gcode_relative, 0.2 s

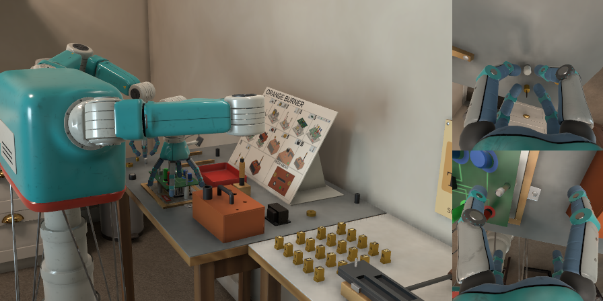R 294 -119 77, 1 0 -100, -58 -82 -1, 126, tips 0 -73 123, 73 0 123, 0 73 123, -72 0 124. L 378 295 42, 0 -1 -100, -43 -90 1, 30, tips 0 22 123, 22 0 123, 0 -22 123, -22 0 123. Base. Camera -359 -1467 638, 50 82 -30, 86 -52 0

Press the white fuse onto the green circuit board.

T1 G91 G1 X-1.5 Y0.1 Z-4.0 A0.0 B0.0 C0.0 S125.6
T2 G91 G1 X0.5 Y-2.0 Z-14.3 A0.0 B0.0 C0.0 S22.2
T2 M100 (thumb) 0.0 -4.1 0.0
T2 M100 (index) -4.1 0.0 -0.1
T2 M100 (middle) 0.0 5.2 0.0
T2 M100 (ring) 4.9 0.0 0.2
